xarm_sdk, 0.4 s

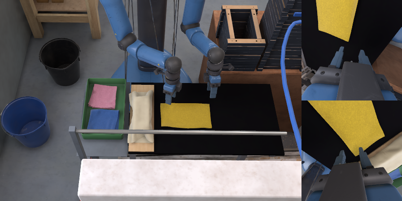R 422 96 58, 18 0 -98, 89 -43 17, 45. L 385 302 63, 27 3 -96, -96 -11 -28, 49. Base. Camera 1361 -18 1542, -53 1 -85, 0 100 1
right.set_servo_cartesian([422.1, 95.7, 57.7, 170.4, -4.3, 64.8])
right.set_gripper_position(403)
left.set_servo_cartesian([384.9, 301.9, 62.6, -164.0, 0.0, -83.4])
left.set_gripper_position(442)
base.move(0.0, 0.0, 0.0)

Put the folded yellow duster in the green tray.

right.set_servo_cartesian([435.5, 115.0, 60.2, 173.5, -4.9, 49.3])
right.set_gripper_position(448)
left.set_servo_cartesian([383.0, 306.8, 65.5, -163.7, 0.3, -82.4])
left.set_gripper_position(469)
base.move(0.2, 0.0, 0.0)
